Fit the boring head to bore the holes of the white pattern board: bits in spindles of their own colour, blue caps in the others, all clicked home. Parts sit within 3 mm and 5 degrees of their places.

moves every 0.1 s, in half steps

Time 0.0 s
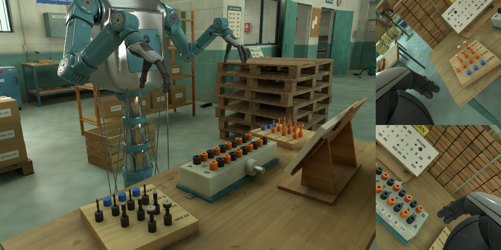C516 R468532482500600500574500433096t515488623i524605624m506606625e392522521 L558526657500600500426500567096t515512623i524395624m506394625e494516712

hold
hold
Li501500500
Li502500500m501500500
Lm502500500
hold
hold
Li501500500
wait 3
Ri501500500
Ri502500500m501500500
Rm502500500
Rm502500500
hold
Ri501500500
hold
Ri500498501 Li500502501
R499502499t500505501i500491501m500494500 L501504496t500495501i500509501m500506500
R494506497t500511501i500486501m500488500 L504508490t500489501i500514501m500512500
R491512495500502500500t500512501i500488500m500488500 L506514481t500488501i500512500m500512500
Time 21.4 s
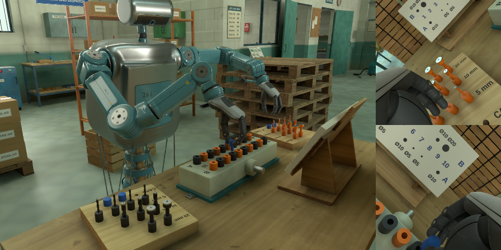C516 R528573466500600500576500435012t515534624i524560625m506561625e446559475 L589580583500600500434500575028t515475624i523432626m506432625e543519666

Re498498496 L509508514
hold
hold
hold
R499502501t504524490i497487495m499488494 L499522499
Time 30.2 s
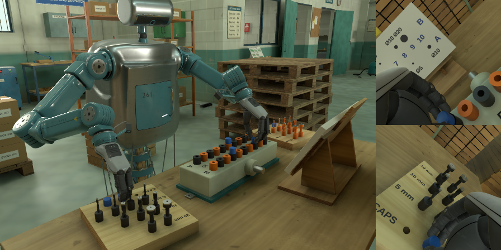C516 R449595427500600500552500415012t516534623i524560625m506561624e371565476 L550579489500600500428500569011t514468624i524442625m507441625e543553576

Rt501514495i499493498m500493497
Rt500513496i498494498 Lt505469487i497514494m498516492
R499500499 Lt504476491i497511496m498512494
R499492499t500514495 Lt501492498i499504499m499504498
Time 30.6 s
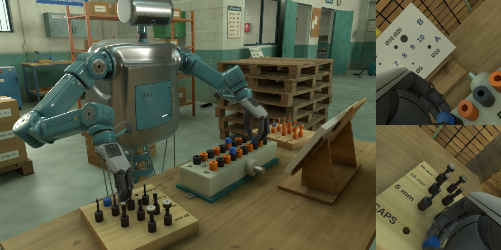C516 R449595427500600500552500415013t515533624i523560625m506561625e371564476 L550579489500600500428500570011t514468624i524442625m507441625e543553576

R500482500t501515495 Lt500501500i500499500m501499500
R501472501 Lt500501500m501498500
R507468504i499493498 L500496500t500501500i500498500m501498500
R516466512 L500486503t500502500i500498500m500498500
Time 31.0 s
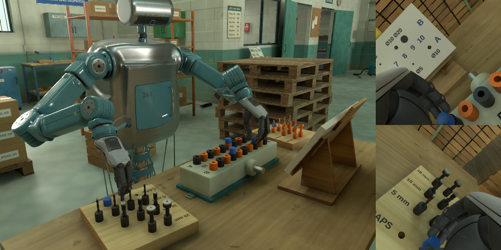C516 R450590428500600500552500415013t515533623i523560625m506561625e372563474 L550578489500600500428500570016t513470624i524440625m507438626e543552576

R528466520500498500500 L503474511t501505500i500494500m500494500
R542464528500496500500 L517472535t501505500i500493500m500493500
R551464533500494500500 L530476559t501503500m499495500
R554464536500492500500 L539484582
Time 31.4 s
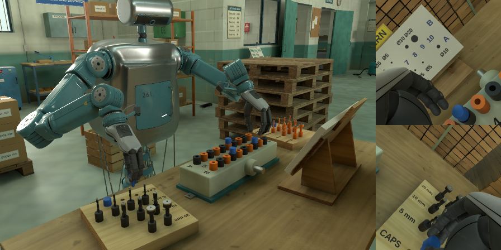C516 R458583433500600500554500416012t515533623i523560625m506561625e379563470 L554573496500600500428500570028t514475624i524433625m507431626e547552581

R554470539501492501500 L543490593501502501500t501500500
R556476540500492500500 L546496598i499499500e536504595
R558478540500492500500 L546500598501502501500
R560482541500492500500 L546502598500502500500
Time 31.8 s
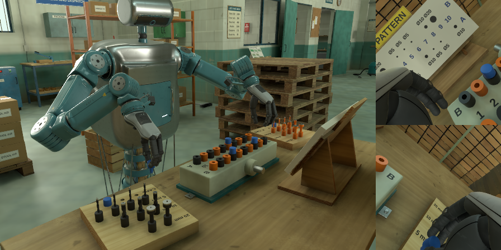C516 R470577441500600500559500419012t515533623i523560625m506561625e392565466 L563572516500600500429500571029t515475624i524432625m506431626e554553600

R560484541500490500500 L546504598500504500500
R560486541500490500500 L546506598
R560486541501490499500 L547506597501502501500
R560488541501490499500 L547508597501502501500
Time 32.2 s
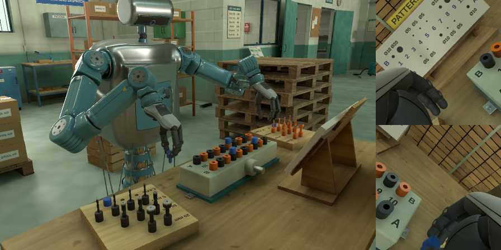C516 R482574450500600500564500423012t515533623i523560625m506561625e406566466 L573573537500600500431500572029t515475624i523432625m506431626e555552623

R558490540500490500500 L546508598500502500500
R560492541500492500500 L546508598500502500500e484458607
R560494541500492500500 L546508598500502500500
R557496538500492500500 L546510598500502500500
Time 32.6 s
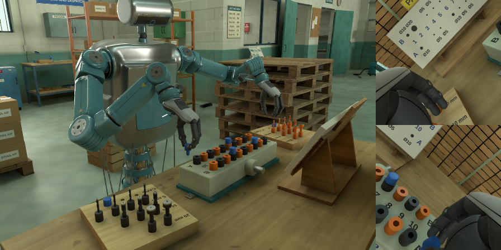C516 R495572459500600500569500428012t515533623i523560625m506561625e419565467 L582574558500600500432500573029t515475624i523432625m506431626e552544646

R550498534500494500500 L544512597501502501500
R540502528 L544512597501502501500
R531504520500498497500 L546514596500502500500
R520508513 L541514586500502500500
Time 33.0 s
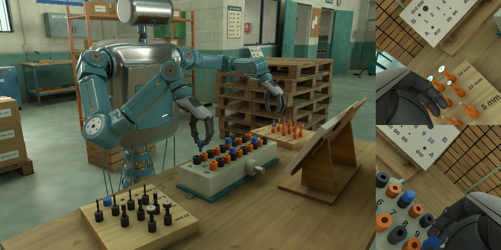C516 R504572465500600500571500430012t515533623i523560625m506561625e428565470 L592577579499600500433500574029t515475624i523432625m506431626e545527663

R512510508500498500500 L535514572
R506510505 L524514551
L514514532
R500500500 L508510515
